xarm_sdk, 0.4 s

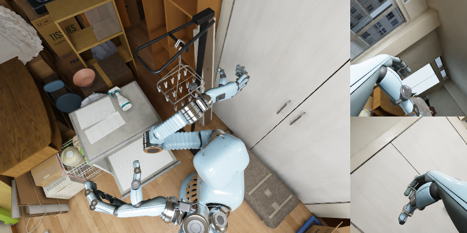R 53 -368 1600, 13 -99 -11, -99 -14 8, 56, tips 16 53 128, 25 125 127, 6 125 127, -11 126 122, -27 129 106. L 371 99 1680, 52 -85 9, -86 -52 2, 108, tips 16 -23 126, 25 -155 127, 6 -155 127, -11 -156 122, -28 -156 103. Camera 174 154 2193, 10 -44 -89, -99 -14 -4
right.set_servo_cartesian([52.7, -368.2, 1600.3, 145.9, -82.1, -48.2])
right.set_gripper_position(437)
right.move_thumb(16.1, 53.1, 127.8)
right.move_index(24.8, 124.9, 127.3)
right.move_middle(6.4, 125.3, 127.2)
right.move_ring(-11.3, 126.4, 122.4)
right.move_little(-27.2, 128.8, 106.1)
left.set_servo_cartesian([370.6, 99.2, 1680.2, 11.9, -84.7, 109.3])
left.set_gripper_position(850)
left.move_thumb(16.1, -22.8, 126.3)
left.move_index(24.9, -155.3, 127.3)
left.move_middle(6.5, -155.1, 127.3)
left.move_ring(-11.4, -155.9, 122.4)
left.move_little(-28.0, -155.7, 103.1)

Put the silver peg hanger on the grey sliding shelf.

right.set_servo_cartesian([153.9, -389.2, 1565.6, -59.4, -86.7, -183.7])
right.set_gripper_position(438)
right.move_index(24.8, 125.1, 127.3)
right.move_middle(6.4, 124.6, 127.2)
right.move_ring(-11.3, 126.2, 122.4)
right.move_little(-27.2, 128.7, 106.1)
left.set_servo_cartesian([370.6, 98.8, 1680.1, 11.5, -84.7, 109.6])
